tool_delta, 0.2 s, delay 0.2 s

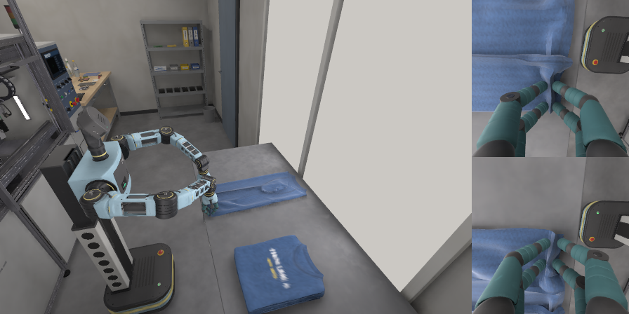R -143 971 879, 0 100 0, -96 0 -28, 9, tips 19 -7 131, 19 18 131, -19 10 132, -19 -14 132. L -199 970 1066, 0 100 0, -96 0 -28, 6, tips 19 10 132, 19 -12 132, -19 -10 132, -19 11 131. Base. Camera 1810, 0 56 83, 100 -1 0

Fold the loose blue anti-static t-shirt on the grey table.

R500500504499500500491t500514494i500483493m500481490r500519491 L499499505500500500494t500483491i500527485m500525485r500475486 B500500500
